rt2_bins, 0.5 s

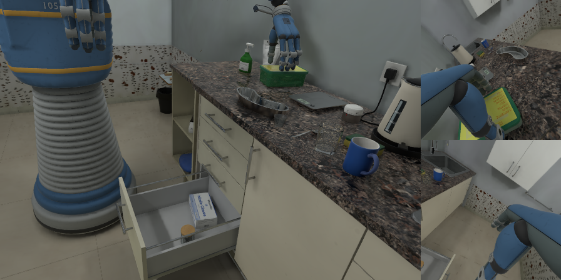R 679 137 1131, 0 0 -100, 100 0 0, 154, tips 26 -17 196, 37 167 199, 7 168 200, -22 168 194. L 419 965 973, 2 0 -100, -99 17 -2, 121, tips 26 -2 198, 37 -150 200, 7 -148 199, -22 -146 194. Camera 1527 112 1264, -79 37 -48, 39 92 7

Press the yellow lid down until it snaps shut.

0 128 128 128 128 128 128 0 128 128 128 128 128 128 128 128 128 128 128 128 131 150 127 124 129 127 78 127 131 128 128 130 128 129 129 128 128 128 128
